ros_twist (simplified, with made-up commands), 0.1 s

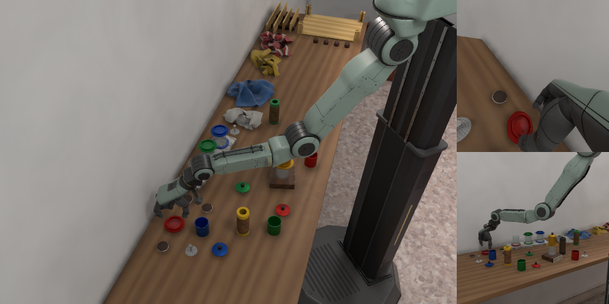R 761 -134 917, 0 -1 -100, 93 -37 0, 45, tips 20 13 148, 19 100 150, 8 52 89, -13 48 80. Base. Camera 902 842 2180, -25 -67 -70, -93 38 -3

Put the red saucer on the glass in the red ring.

twist: {linear: {x: -0.002, y: 0.001, z: -0.023}, angular: {x: 0.00, y: 0.00, z: 0.00}}
gripper: {position: 0.045}
thumb: {thumb_x: 0.000, thumb_y: 0.000, thumb_z: 0.000}
index: {index_x: 0.000, index_y: 0.000, index_z: 0.000}
middle: {middle_x: 0.000, middle_y: 0.000, middle_z: 0.000}
ring: {ring_x: 0.000, ring_y: 0.000, ring_z: 0.000}
cmd_vel: {linear: {x: 0.000, y: 0.000}, angular: {z: 0.00}}
